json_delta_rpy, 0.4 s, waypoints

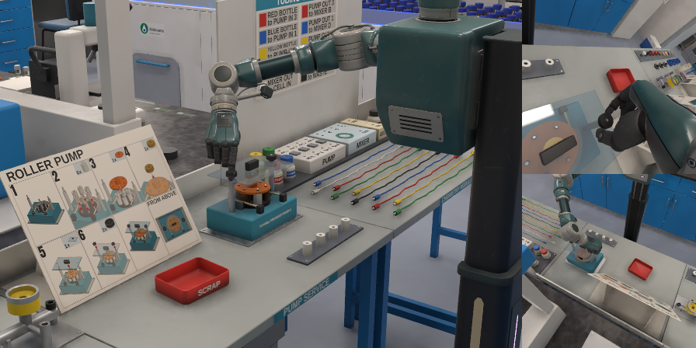R 546 -13 161, 0 -1 -100, -59 80 -1, 16, tips 17 25 124, 15 67 125, 7 45 63, -10 42 56, -22 42 51. Base. Camera -528 1342 768, 55 -76 -33, -81 -59 0

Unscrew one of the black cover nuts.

{"arm": {"position": {"x": -1.4, "y": 0.5, "z": 0.8}, "rotation": {"roll": 0.2, "pitch": -0.2, "yaw": -47.0}, "grip": 0.19, "thumb": {"thumb_x": -0.9, "thumb_y": -2.0, "thumb_z": 0.0}, "index": {"index_x": 0.0, "index_y": 2.5, "index_z": 0.0}, "middle": {"middle_x": 0.0, "middle_y": -2.2, "middle_z": 7.4}, "ring": {"ring_x": 0.0, "ring_y": -1.2, "ring_z": 6.2}, "little": {"little_x": -0.1, "little_y": -1.2, "little_z": 4.2}}, "base": {"forward": -0.2, "left": 0.0, "turn_left": 0.0}}
